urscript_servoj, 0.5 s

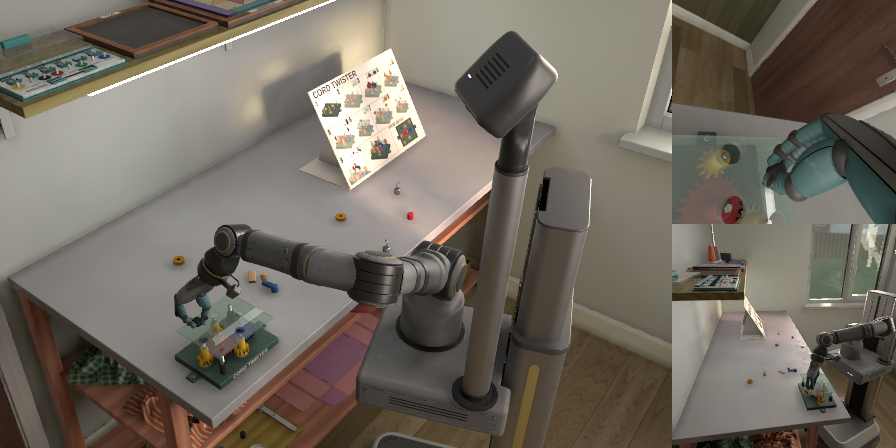R joints -79 61 -86 102 87 56 -53, 521 187 95, -4 -5 -100, 92 39 -6, 7, tips 13 28 104, 20 45 105, 6 49 105. Torso joints 458. Base. Camera -91 1171 1110, 25 -79 -57, -95 -30 0
servoj([-1.3834, 1.0566, -1.4951, 1.7875, 1.5220, 0.9806, -0.9290])
rq_move(233)
set_thumb([0.013, 0.028, 0.104])
set_index([0.020, 0.045, 0.105])
set_middle([0.006, 0.049, 0.105])
set_torso([0.458])
set_base([0.000, 0.000, 0.0000])

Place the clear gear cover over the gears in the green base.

servoj([-1.3622, 1.0989, -1.4265, 1.7915, 1.5594, 0.9355, -0.9463])
rq_move(255)
set_thumb([0.014, 0.045, 0.098])
set_index([0.018, 0.039, 0.102])
set_middle([0.005, 0.041, 0.102])
